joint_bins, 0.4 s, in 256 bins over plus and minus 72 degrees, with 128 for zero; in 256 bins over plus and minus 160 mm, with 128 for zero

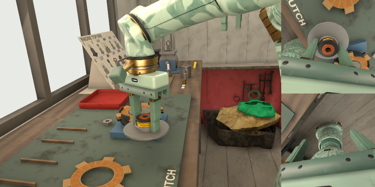R joints 144 25 -98 113 -87 102 -128, 407 -64 1023, 0 0 -100, 0 -100 0, 110. L joints 74 117 -71 118 124 -89 119, 304 550 852, 0 0 -100, 100 0 0, 49. Torso joints 185. Base. Camera -60 895 1081, 70 -65 -30, -69 -72 -7

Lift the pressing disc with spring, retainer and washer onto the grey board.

128 128 128 128 128 128 128 255 128 127 118 127 119 139 123 92 128 128 128 128
